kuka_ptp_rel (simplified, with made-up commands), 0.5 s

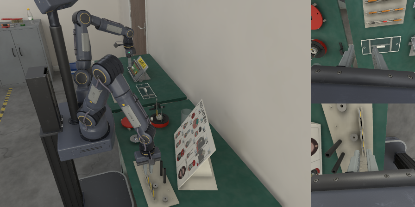R joints 38 18 -12 121 -21 26 -121, 265 -448 112, 0 0 -100, -100 0 0, 14. L joints -22 8 -42 102 -15 66 -26, 381 371 308, 0 0 -100, 20 98 0, 40. Torso joints 584. Base. Camera 59 -1211 983, 26 81 -53, 95 -31 -1

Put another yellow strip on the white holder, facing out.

R: PTP_REL {A1 -1.19, A2 2.70, A3 -2.05, A4 -0.26, A5 1.53, A6 -2.31, A7 -1.50}
L: PTP_REL {A1 0.01, A2 0.05, A3 0.00, A4 0.02, A5 0.02, A6 -0.06, A7 0.00}
